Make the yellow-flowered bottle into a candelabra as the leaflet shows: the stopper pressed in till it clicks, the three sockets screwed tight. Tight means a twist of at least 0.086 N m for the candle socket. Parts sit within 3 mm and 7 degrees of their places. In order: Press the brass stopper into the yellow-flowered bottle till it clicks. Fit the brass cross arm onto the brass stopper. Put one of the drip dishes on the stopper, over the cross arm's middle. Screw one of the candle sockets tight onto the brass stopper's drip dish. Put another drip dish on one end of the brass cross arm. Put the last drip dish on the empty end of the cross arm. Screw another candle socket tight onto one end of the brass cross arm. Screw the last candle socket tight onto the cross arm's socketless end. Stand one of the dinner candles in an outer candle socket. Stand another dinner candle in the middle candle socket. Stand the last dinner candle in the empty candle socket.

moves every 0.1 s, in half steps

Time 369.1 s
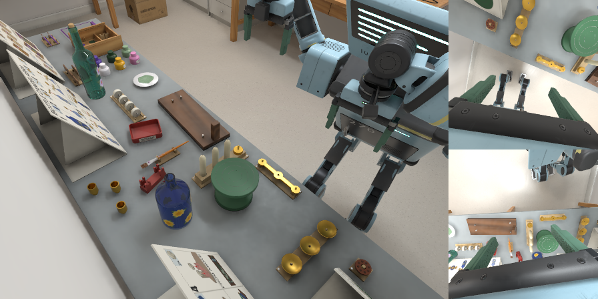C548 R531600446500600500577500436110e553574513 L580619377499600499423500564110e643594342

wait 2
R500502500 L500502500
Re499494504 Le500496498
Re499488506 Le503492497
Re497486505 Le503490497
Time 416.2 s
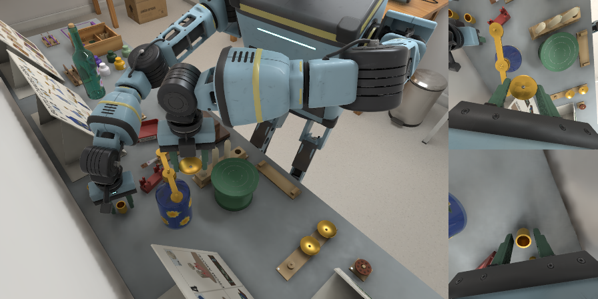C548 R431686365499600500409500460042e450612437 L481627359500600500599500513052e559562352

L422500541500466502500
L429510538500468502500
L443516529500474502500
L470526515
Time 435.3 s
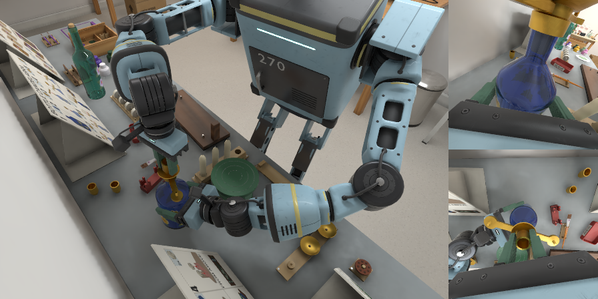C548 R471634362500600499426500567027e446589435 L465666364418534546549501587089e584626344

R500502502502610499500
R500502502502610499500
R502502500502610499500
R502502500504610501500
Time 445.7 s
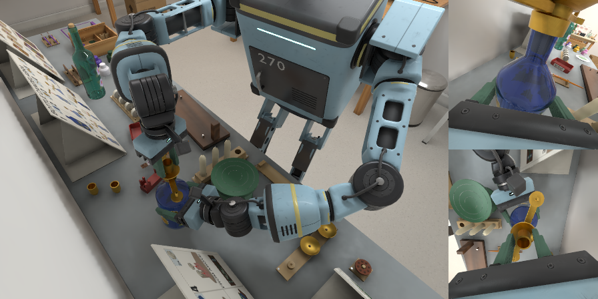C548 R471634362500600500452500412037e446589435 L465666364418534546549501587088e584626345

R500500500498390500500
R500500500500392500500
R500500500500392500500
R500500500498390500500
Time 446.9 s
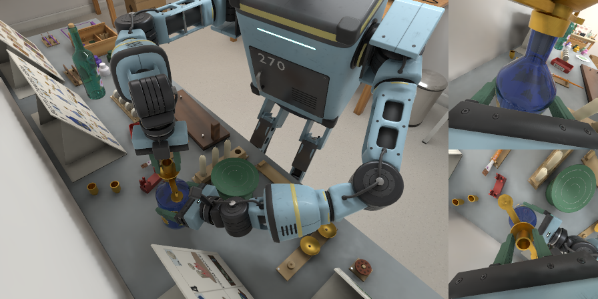C548 R471634362500600500599500517037e446588435 L465666364418534546549501587088e584626345

hold
hold
R500500500500500500480
hold
hold
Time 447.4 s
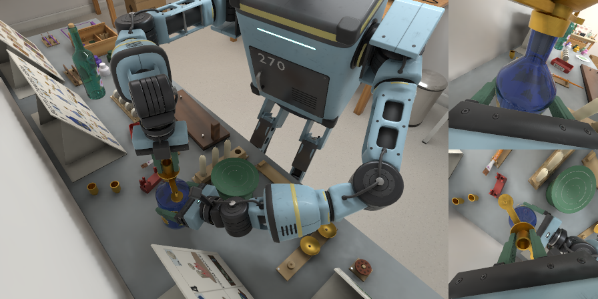C548 R471634362500600500599500517027e447588435 L465666364418534546549500587088e584626345

hold
R500500500500526500500
R500500500500572500500
R500500500500604500500
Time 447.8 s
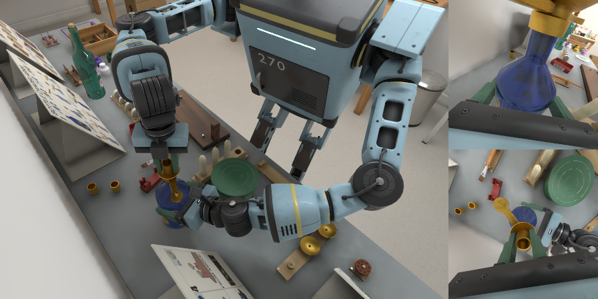C548 R471634362500600500600500492027e446588435 L465666364418534546549501587088e584626345

R500500500502614499500
R500500500502614499500
R500500500502614500500
R500500502502616500500
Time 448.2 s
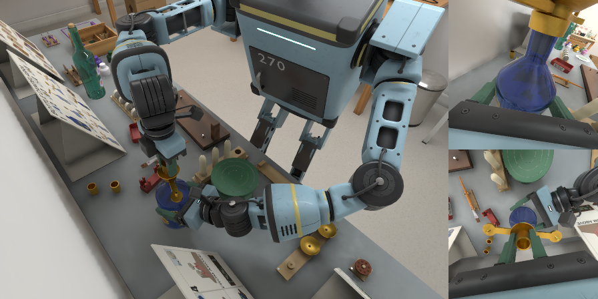C548 R471635362500600500559500420027e447589435 L465666364418534546549500587088e584626345

R498500501502616500500
R498500501502616500500e500494500
R500500502502614500500
R500500502502614500500
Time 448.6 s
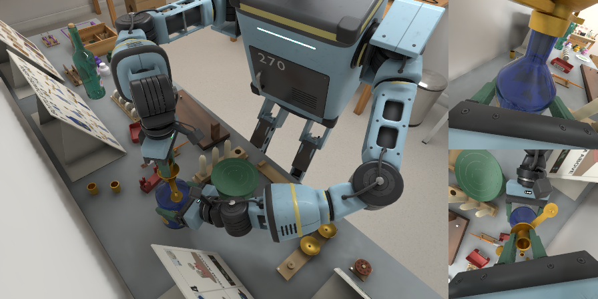C548 R471635362500600499477499403027e446589436 L465666364418534546549501587088e584625345

R500500502504616499500
R500500502504616499500
R500500502504614499500
R500500502504614499500
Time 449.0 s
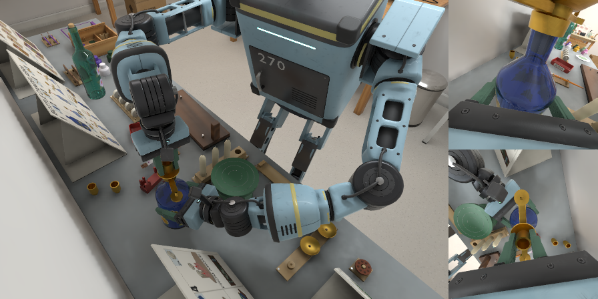C548 R471635362500600499411499454027e446589436 L465666364418534546549500587088e584625345

R500500502504616499500
R501500502504616499500
R501500502502614499500
R501500502502614499500
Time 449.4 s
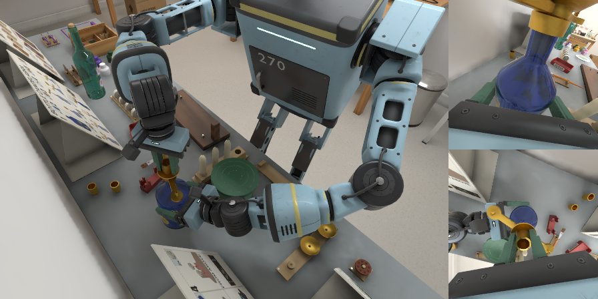C548 R471635362500600500408500538027e447590435 L465666364418534546549501587088e584625345

R500500502502616499500
R500500500502616500500
R500500500502614500500
R500500502502614500500
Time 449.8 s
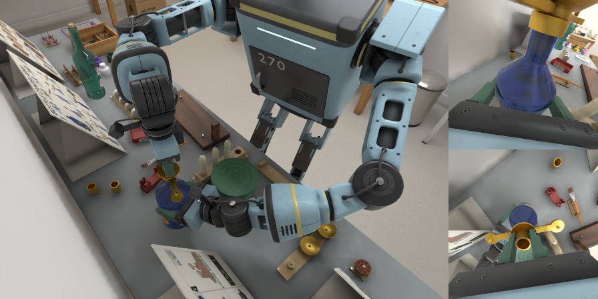C548 R471635362500600499469501595027e447591435 L465666364418534546549501587088e584626345

R500500502502616500500
R500500502504602499500
R501500502504578499500
R501500502502550500500
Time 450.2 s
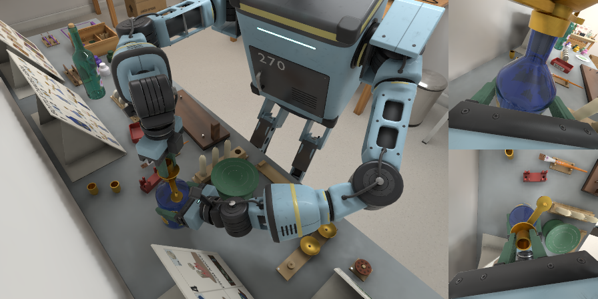C548 R471635362500600499542501591027e447591435 L465666364418534546549501587088e584626345

hold
R500500502502506499500
hold
hold
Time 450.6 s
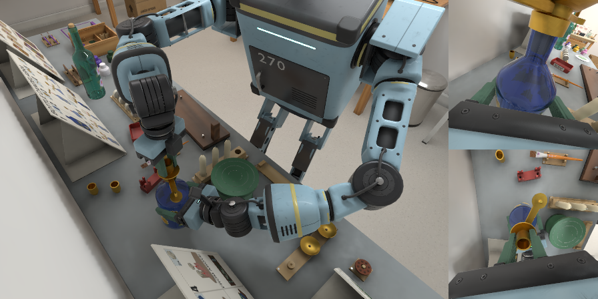C548 R471635362500600499550501586027e447592435 L465666364418534547550501587088e584626345

R500500502502500500516 L500500500500500500521
hold
hold
R502500499
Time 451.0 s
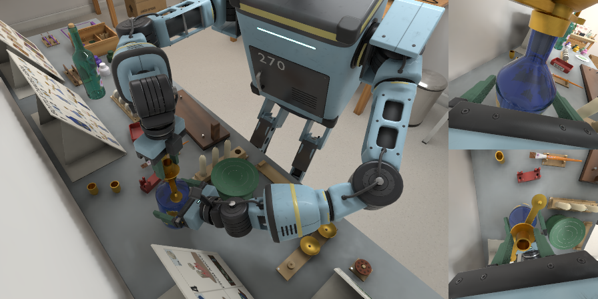C548 R471635362500600500550500586043e447592435 L465666364418534547550501587109e584626345

R502492499
R500476500
R496454501500490500500 L507496496
R487438503500474500500 L521492489
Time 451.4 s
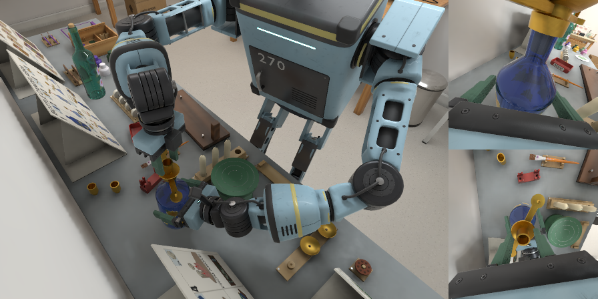C548 R470630362500600500548500588043e447589435 L466666363418534547550501587109e584625345

R473442508500454500500 L541484477
R457464514500436500500e483462520 L558476467
R449484516500426500500e479468526 L569470461498502500500
R447494516500422500500 L574468460492508498500
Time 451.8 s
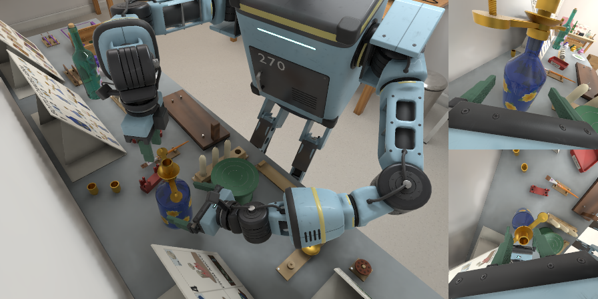C548 R462621365499600501506499600043e444581438 L477661357418534546550501587109e596621340

R451500515500420500500 L571468464482522498500
R451504515502420500500 L563472470470536497500
R451504515502420500500 L553476478462546495500
R453504515500420500500 L546480482460550494500
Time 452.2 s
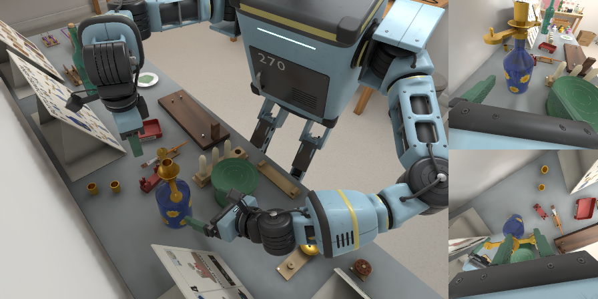C548 R452621368499600502448498586043e441581442 L491655350431547556568516571109e603611335

R453504517500420500500 L541482483460550494500
R453502515502420500500 L541482483458548494500
R453504515502420500500 L547486483458548496500
R453506515502420500500 L557492485458550496500
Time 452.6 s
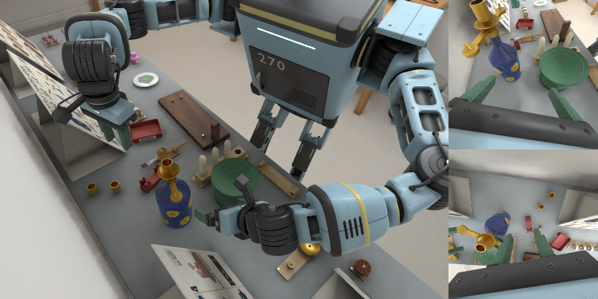C548 R441622371497600502409497541043e438582446 L501651347454567559589530535109e600601333

R453510515502420499500 L575504490458550494500
R453514513502420499500 L593514492460548494500
R458522512502420499500 L606522495460546494500
R460526511502420499500 L612524497460546494500
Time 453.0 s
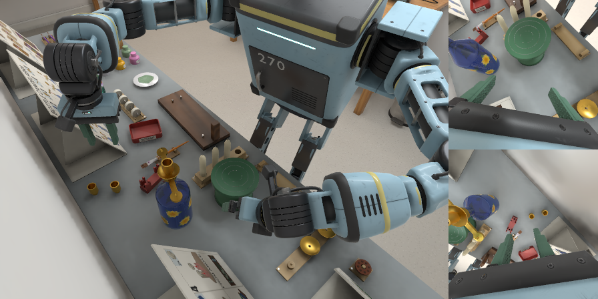C548 R431625374497600504402497482043e436583449 L520654345477585547595531491109e608595332

R463532509502422499500 L614526497460548494500
R465538510502422499500 L612526497460548494500
R467544508502420499500 L610528496460546494500e569482511
R469544507502420499500 L605532493462546495500e568488515
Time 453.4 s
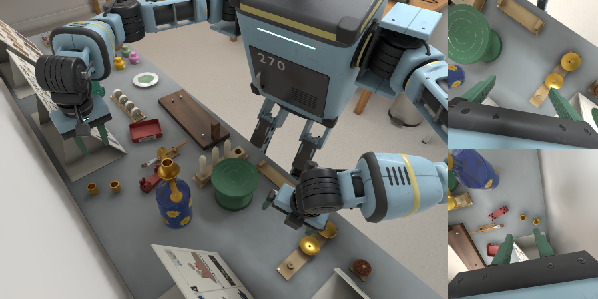C548 R423633376496600504429500430043e435586450 L545660344493597523585518451109e624590334

R472544505502420499500 L591542483466542496500e562496515
R472544505504420499500 L568556474472532495500
R469546507505420497500 L544558472480522497500
R470544505505420497500 L524548477488516499500
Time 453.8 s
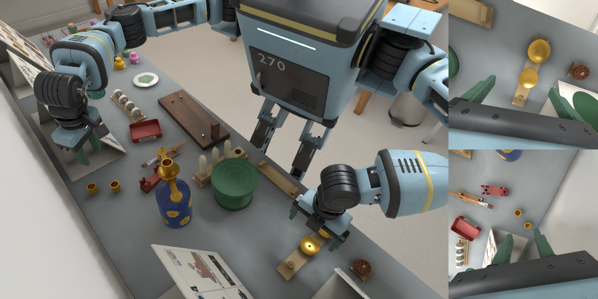C548 R417643377495600505481504402043e435590451 L560671339499600503570503429109e634592336

R471548507505422497500 L512530484492508498500
R471550507505422497500
R472558505505420497500 L500502500
R474564506505420497500
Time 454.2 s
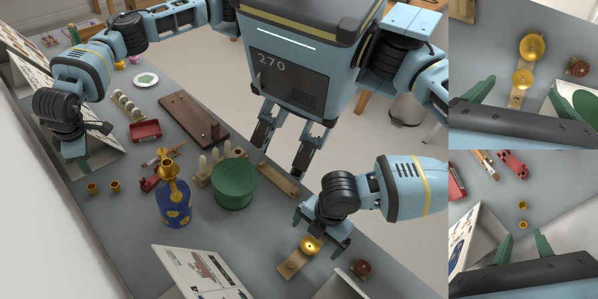C548 R411654379494600506540508409043e436595449 L562675336500600499568500427109e634593336

R476570504505430497500
R479576503502446499500
R485572502502464500500
R489556503
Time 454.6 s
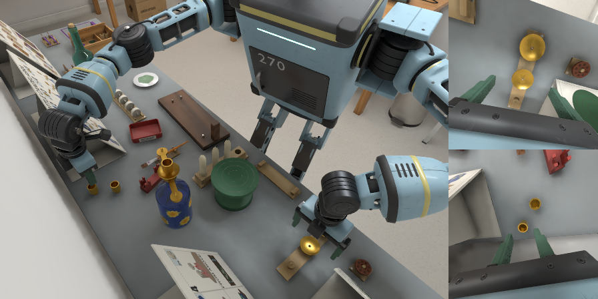C548 R406670379493600507573510433043e439602446 L562675337500600500568500427109e634593336

R494532501
R498514500
hold
hold
hold
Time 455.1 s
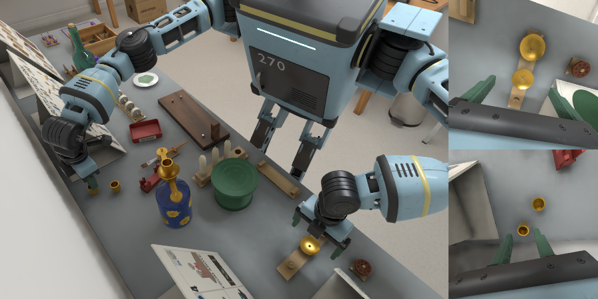C548 R405674379492600506574510434043e441605445 L562675337500600500568500427109e634593336

hold
R500514500 L498514500500502500460
R498528501 L497528497500502500460
R498538501500500498500 L499536498500500500460
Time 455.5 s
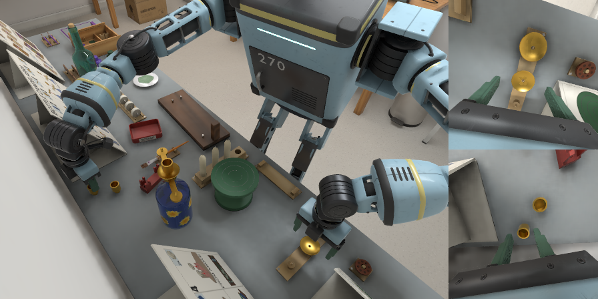C548 R405678380493600507574510434043e442606444 L561679336500600500567500426085e633594336

R498538501 L499534498
R500534502 L500532500
R500528502 L500526500
R498516501 L501516502
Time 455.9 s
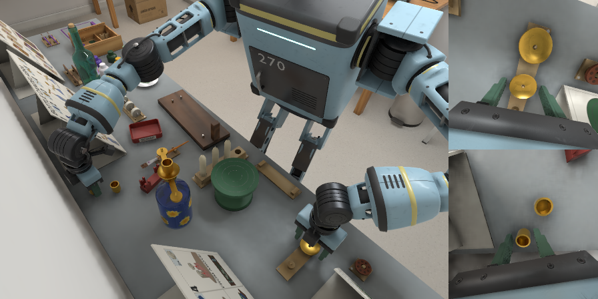C548 R405685380493600506574509434043e445610442 L561685336500600500568500426067e631598336

hold
L500500500
hold
L500500500500500500460
L500500500500500500460
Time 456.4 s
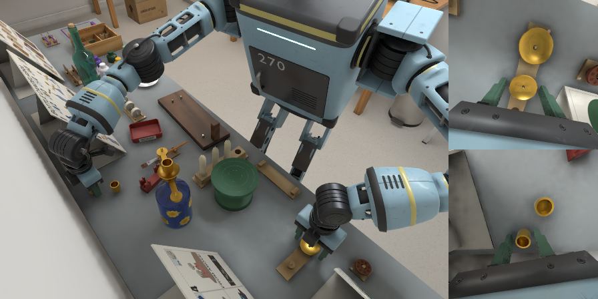C548 R405685380493600506574509434043e445610441 L561685336500600500568500426059e631598336

L500500500500500500460
L500500500500500500460
L500496500500500500490
L500484500500500500490
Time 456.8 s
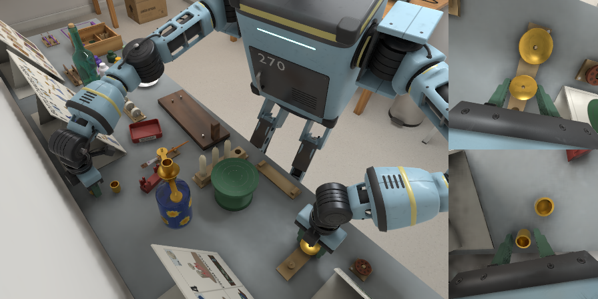C548 R405685380493600506574509434043e445610441 L561685336500600500568500426052e631598336

L496468501500500500490
L477450511500496500500e487478495
L454438522500490500500e468474488
L435438531500486500500e446478485
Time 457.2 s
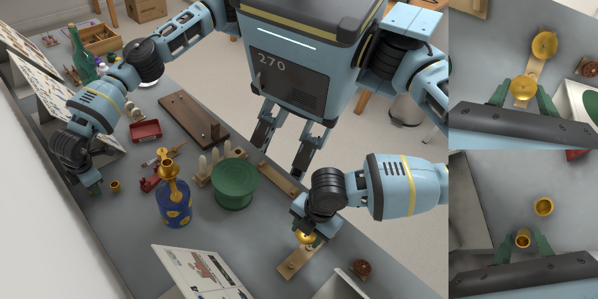C548 R405685380493600506574509434043e445610441 L555673340499600499571500430052e629594335

L423442537500484498500e432482483
L416444539500484500500e421482487
L416448541500484500500e418482490
L416450541500484500500e417480494
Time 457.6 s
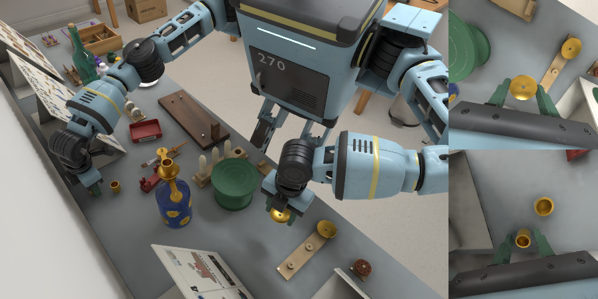C548 R405685380493600506574509434043e446610441 L537661348500600499579500439052e612590332

L418450542502482500500e414480499
L416448539500482500500
L416448539500484500500
L416448541500484500500
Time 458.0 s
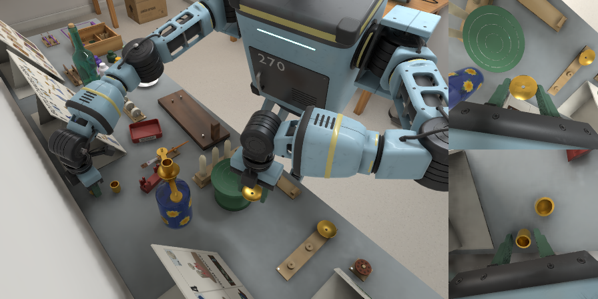C548 R405685380493600506574509434043e445610442 L519650357500600500586500450052e593585333

L416450541500482500500
L416450541500482502500
L416448539500484502500
L416448541500484500500e421470538
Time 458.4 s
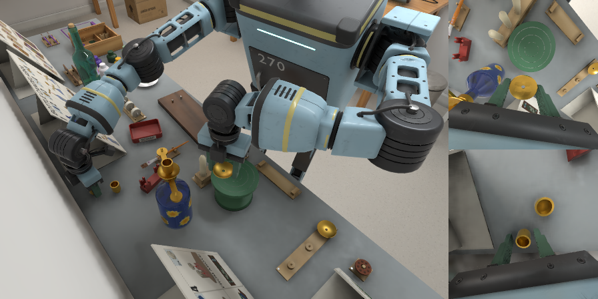C548 R405685380493600506574509434043e445610441 L500639367500600500592500461052e575580339

L416452541500482500500e417472545
L414454541500482502500e420474550
L413460543500484500500
L409462544500482502500
